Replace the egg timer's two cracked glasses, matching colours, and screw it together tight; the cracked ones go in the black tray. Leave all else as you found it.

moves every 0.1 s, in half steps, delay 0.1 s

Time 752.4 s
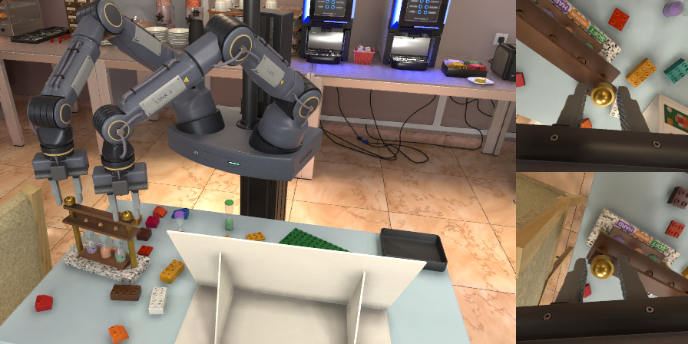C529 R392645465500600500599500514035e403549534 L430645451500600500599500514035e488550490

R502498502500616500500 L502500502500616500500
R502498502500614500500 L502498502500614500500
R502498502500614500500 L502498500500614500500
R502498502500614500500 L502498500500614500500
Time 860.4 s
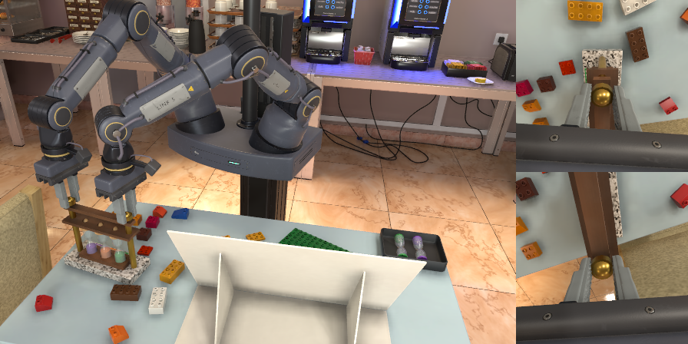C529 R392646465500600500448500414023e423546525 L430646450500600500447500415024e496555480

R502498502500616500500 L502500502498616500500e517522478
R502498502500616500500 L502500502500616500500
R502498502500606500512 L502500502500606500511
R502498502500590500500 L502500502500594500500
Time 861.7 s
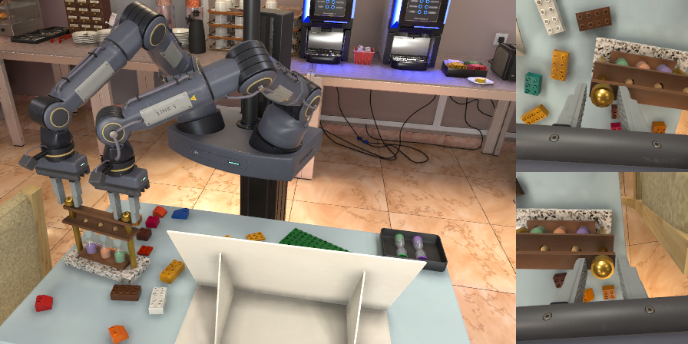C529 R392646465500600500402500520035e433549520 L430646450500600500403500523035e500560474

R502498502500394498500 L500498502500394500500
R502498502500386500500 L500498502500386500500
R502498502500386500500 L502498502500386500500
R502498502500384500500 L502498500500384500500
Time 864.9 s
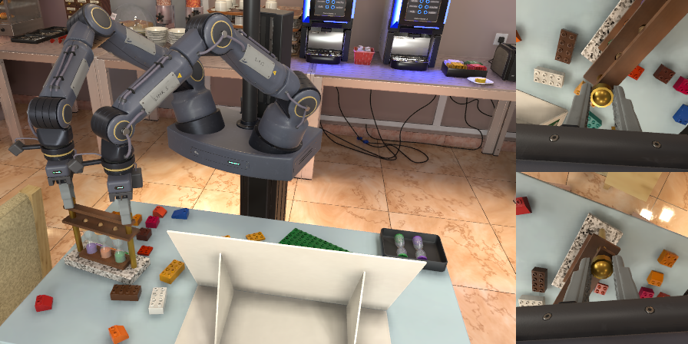C529 R392646465500600500484500599024e396553536 L430646451500600500486500599024e477550502

R502498500500616500500 L502498500500616500500
R502498500500614500500 L502498500500614500500
R502498500500616500500 L502498500500614500500
R502498500500616500500 L502498500500616500500
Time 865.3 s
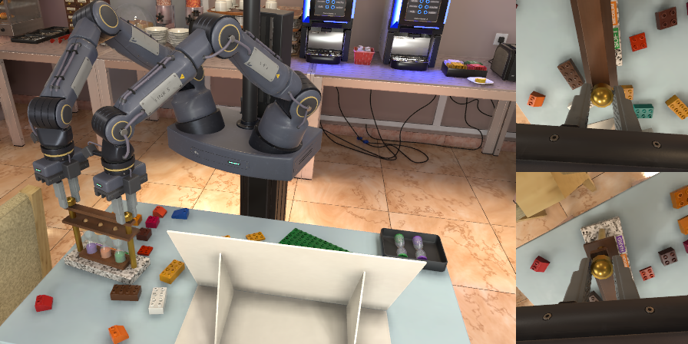C529 R392646465500600500561500579024e401550534 L430646451500600500563500578024e481549497

R502498500500614500500 L502498500500614500500
R502498500500614500500 L502498500500614500500
R502498500500616500500 L502498500500616500500
R502498500500614500500 L502498500500616500500
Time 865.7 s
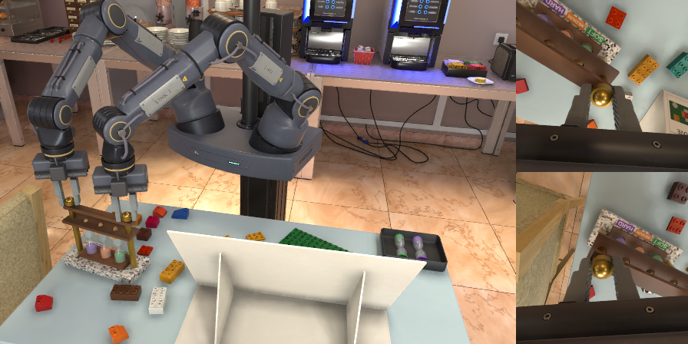C529 R392646465500600500598500518024e406548532 L430646451500600500599500516024e486550492

R502498500500616500500 L502498500500616500500
R502498500500616500500 L502498500500616500500
R502498500500616500500 L502498500500614500500
R502498502500614500500 L502498502500614500500
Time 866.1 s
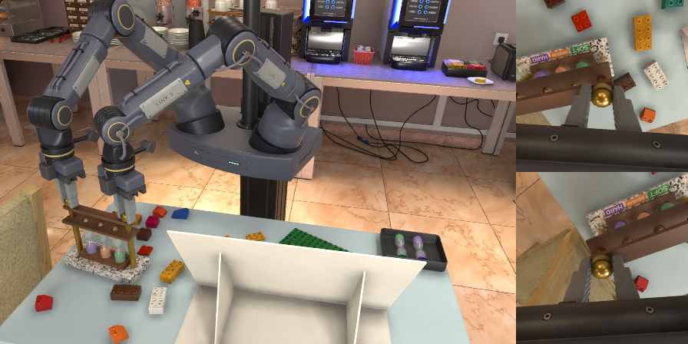C529 R392646465500600500573500431024e412547529 L430646451500600500571500429024e490551487

R502500502500616500500 L502498502500616500500
R502500502500616500500 L502498502500616500500
R502498500500616500500 L502498500500616500500
R502498500500616500500 L502498500500616500500
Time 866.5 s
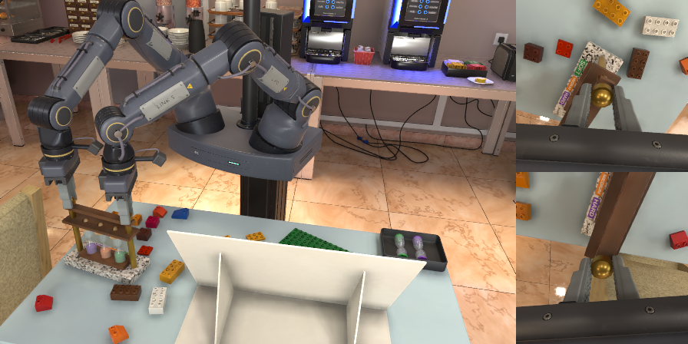C529 R392646465500600500498500400024e419546527 L430646451500600500496500400024e494553482

R502498500500616500500 L502498502500616500500
R502498502500614500500 L502498502500614500500e515522475
R502498502500614500500 L502498502500614500500
R502498502500616500500 L502498502500616500500
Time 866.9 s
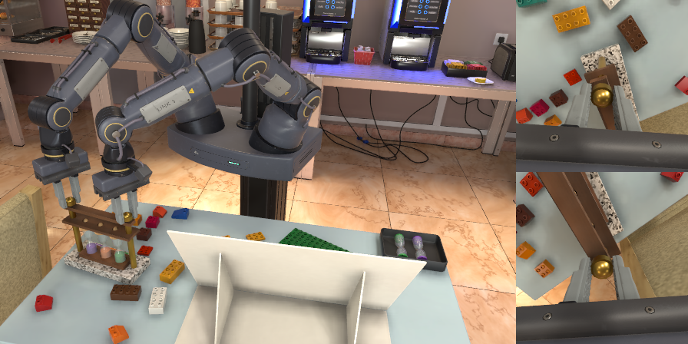C529 R392646465500600500425500434024e426547524 L430646450500600500423500436024e497556478

R502498502500612500500 L502498502500612500500
R502498502500596500500 L502498502500598500500
R502498502500574500500 L502498502500578500500
R502498502500542500500 L502498502500546500500
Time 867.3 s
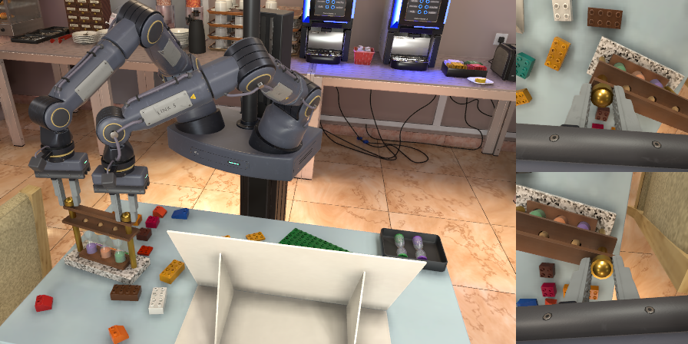C529 R392646465500600500400500500024e432548521 L430646450500600500400500502024e500560474

L502498502500518500500
R502498502500502500500
hold
hold
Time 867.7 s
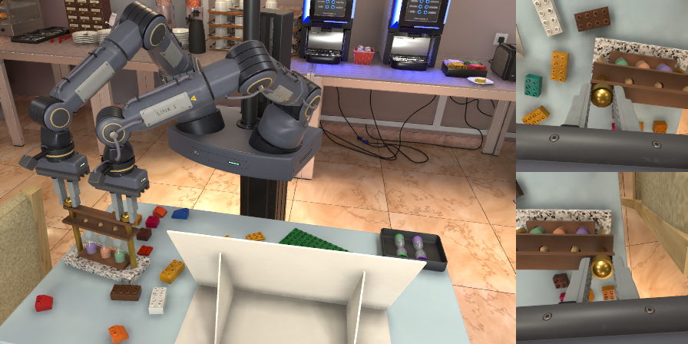C529 R392646465500600500403500526024e434549520 L430646450500600500405500530024e501561473

hold
hold
hold
hold
R502498502500500500512 L502498504500500500511
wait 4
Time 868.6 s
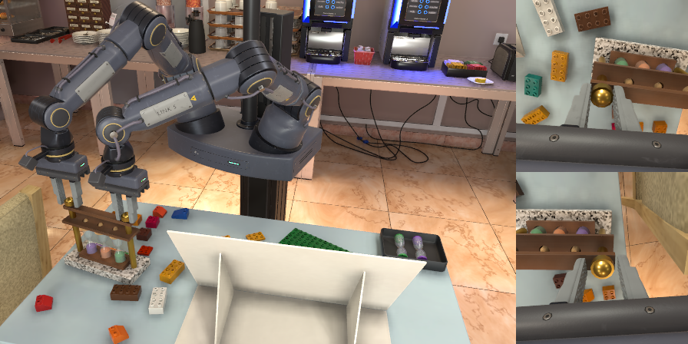C529 R392646465500600500403500526036e434549520 L430646450500600500405500530025e501561474

hold
R500500500500478500500 L502498500500476500500
R500500500500440500500 L502498500500436500500
R500498502500410500500 L500498502498404500500
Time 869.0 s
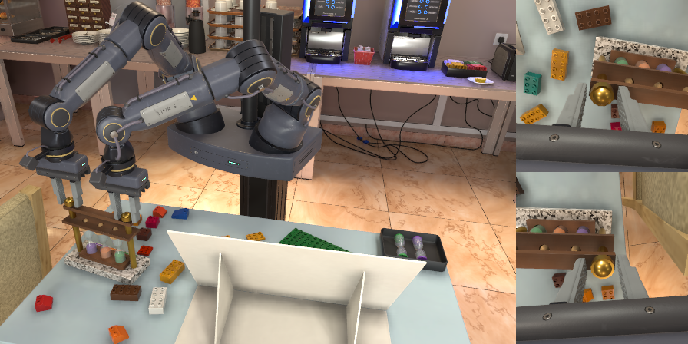C529 R392646465500600500402500520036e433549520 L430646451500600500403500524035e500560474

R502498504500392500500 L500498502498390500500
R502498502500388500500 L500500502500386500500
R500498500500386500500 L502498502500386500500
R500498500500384500500 L502498502500384500500
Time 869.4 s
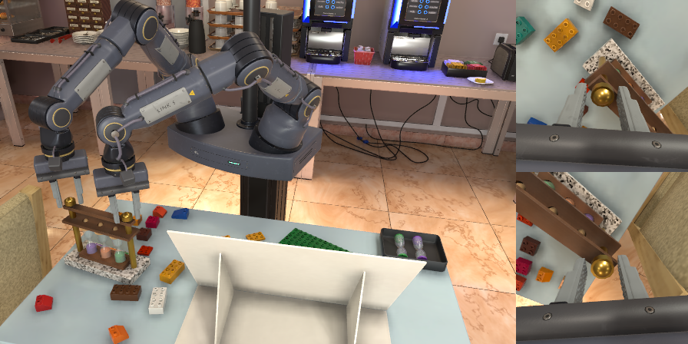C529 R392646465500600500413500451036e427547523 L430646451500600500412500452035e498557477

R502498502500386500500 L502498502500386500500
R502498502500386500500 L502498502500384500500e487492513
R502498502500384500500 L500498500498384500500
R502498502500386500500 L502500500500388500500
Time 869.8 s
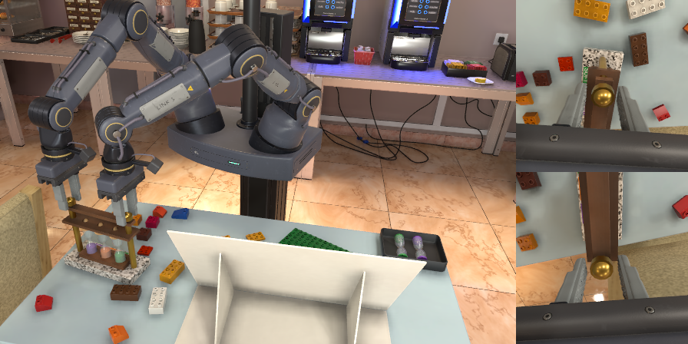C529 R392646465500600500479500402036e420546526 L430646451500600500478500403035e495554481

R502500502500388500500 L502500502500388500500
R500498502500386500500 L502498502500384500500
R500498502500386500500 L500498502500386500500
R502498502500384500500 L502498500500384500500
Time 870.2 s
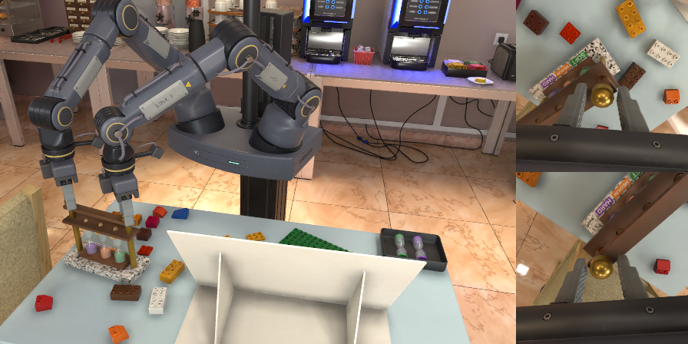C529 R392646465500600500549500413036e414546529 L430646451500600500547500412035e491551485

R502498502500384500500 L502498502498384500500
R502498502500384500500 L502498502498384500500
R502498502500386500500 L502498502500384500500
R502498500500390500500 L502500500500388502500
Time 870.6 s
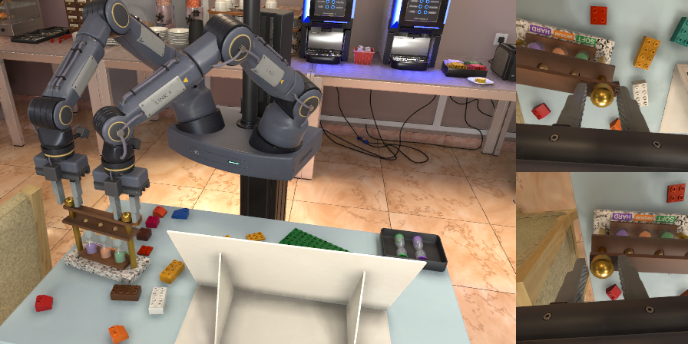C529 R392646465500600500598500478036e407547532 L430646451500600500597499477035e487550490

R502498500500394500500 L502498502500390502500
R502500502500420500500 L502498502500416500500
R502500502500460500500 L502498500500456500500
hold
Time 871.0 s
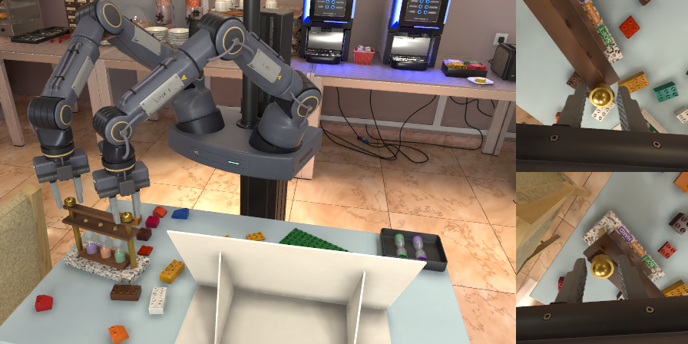C529 R392646465500600500582500557036e402549534 L430646451500600500582500558035e483549495

hold
R502498502500500500464 L502498502500502500465
hold
hold
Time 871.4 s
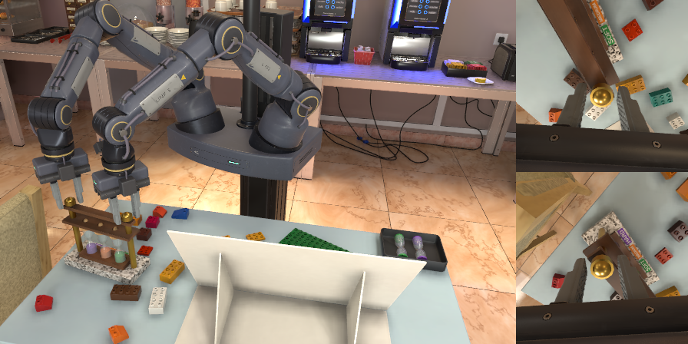C529 R392646465500600500579500561036e402550534 L430646451500600500579500562035e483549495

hold
hold
hold
R502498500500516500500 L502498502500514500500
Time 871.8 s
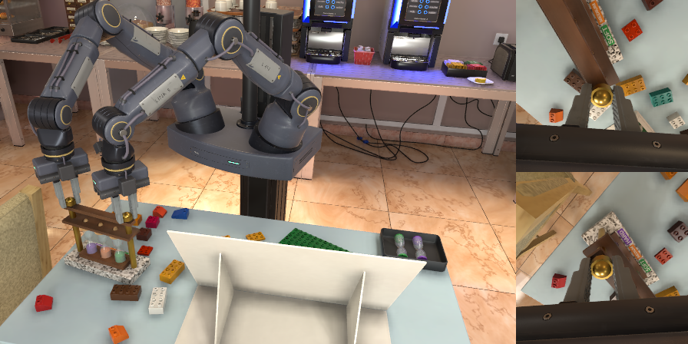C529 R392646465500600500579500561023e402549534 L430646451500600500579500561023e483549495

R502498500500544502500 L502498502500540500500
R502498500500574500500 L502498502500572500500
R502498500500598500500 L502498502500596500500
R502498500500608500500 L502498502500608500500
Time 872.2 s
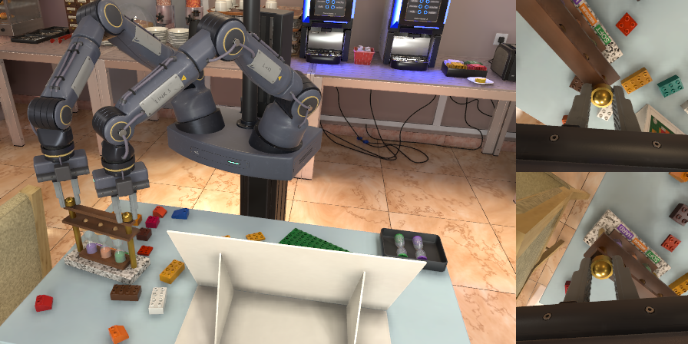C529 R392646465500600500594500535023e404549533 L430646451500600500593500537023e484549493

R502498500500614500500 L502498502500614500500
R502498500500616500500 L502498502500614500500
R502498500500616500500 L502498502500616500500
R502498500500616500500 L502498502500616500500
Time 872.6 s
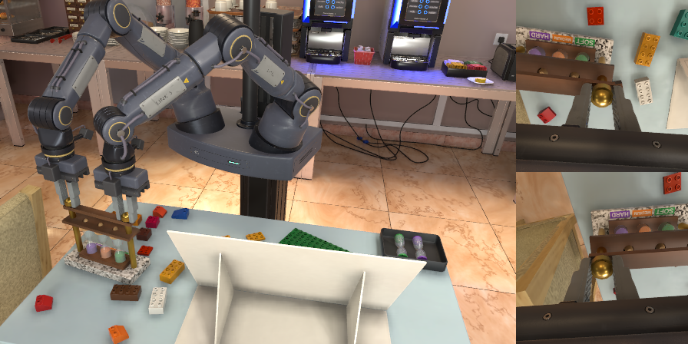C529 R392646465500600500590500457023e410547531 L430646451500600500591500459023e488550489

R502498500500612500500 L502498502500612500500
R502498500500604500500 L502498502500604500500
R502498500500590500500 L500498502500588500500
R502498500500562500500 L500498502500558500500
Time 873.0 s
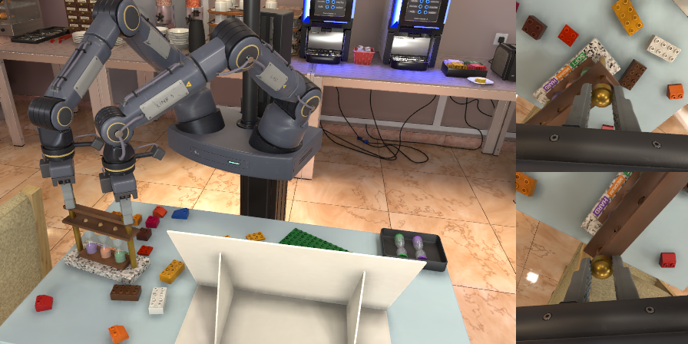C529 R392646465500600500530500405023e416546528 L430646451500600500533500405023e492552484

R502498500500528500500 L500498502500528500500
hold
R502498500500500500500
hold
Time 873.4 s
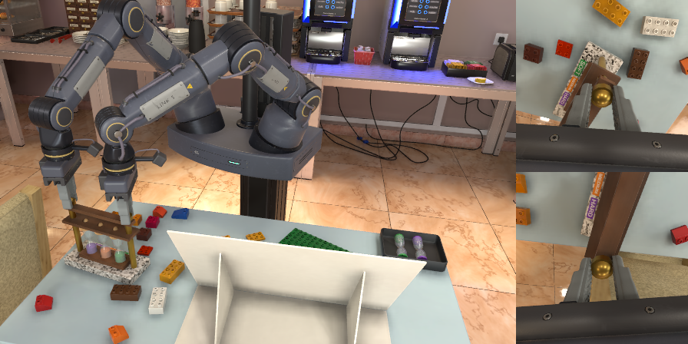C529 R392646465500600500502500400023e418546527 L430646451500600500506500400023e494553482

R502498500500512500500 L500498502500512500500
R502498500500536500500 L500498502500536500500
R502498500500556500500 L500498502500556500500
R502498500500562500500 L500498502500562500500
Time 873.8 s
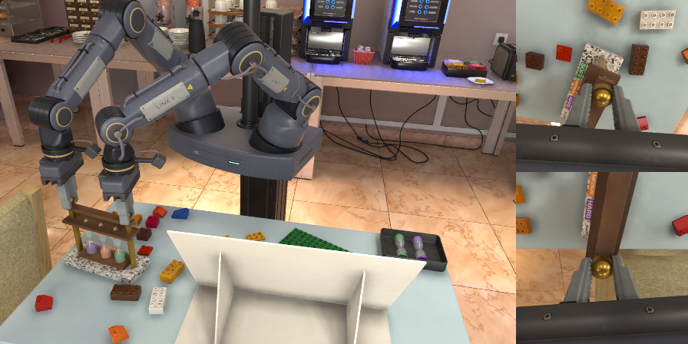C529 R392646465500600500485500401023e419546526 L430646451500600500489500401023e494553482

R502498500500548500500 L502498502500550500500
R502498500500526500500 L502498504500528500500
hold
hold
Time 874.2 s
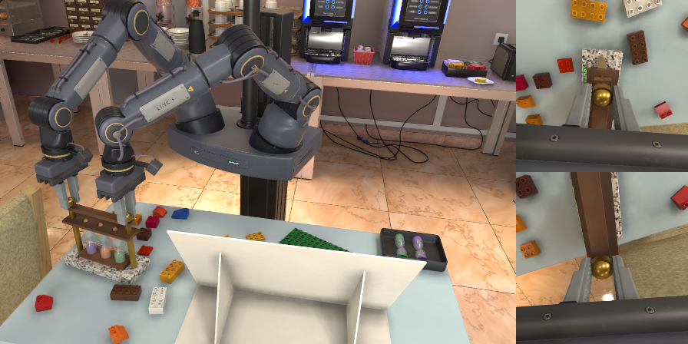C529 R392646465500600500459500409023e422546525 L430646450500600500463500407023e495554480

R502498500500534500500 L502498504500528500500e505512490
R502498500500560500500 L502498504500550500500
R502498500498548500500 L502498504500542500500
hold
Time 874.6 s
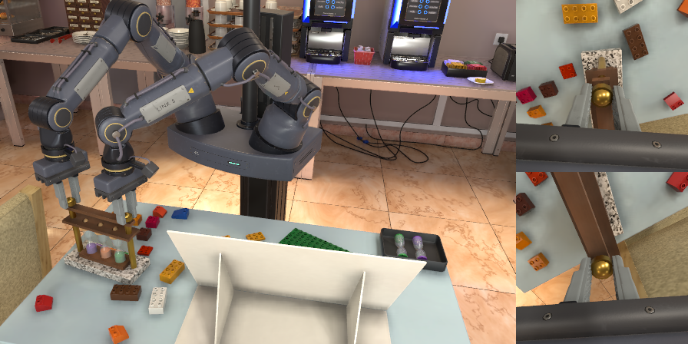C529 R392646465500600500442500419023e424547525 L430646450500600500448500415023e496556479

hold
hold
R500498500498500500500 L501498506500498500500
R500498500500494500500 L501498506500494500500
hold
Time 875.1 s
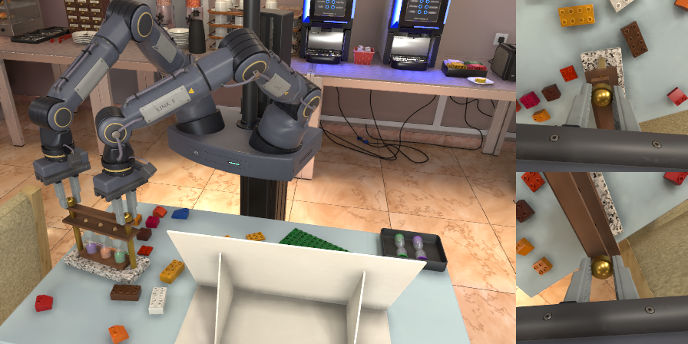C529 R392646465500600500436500423023e424547524 L430646450500600500442500418023e497556479

R502498500500496500514 L502498504500496500514
hold
hold
hold
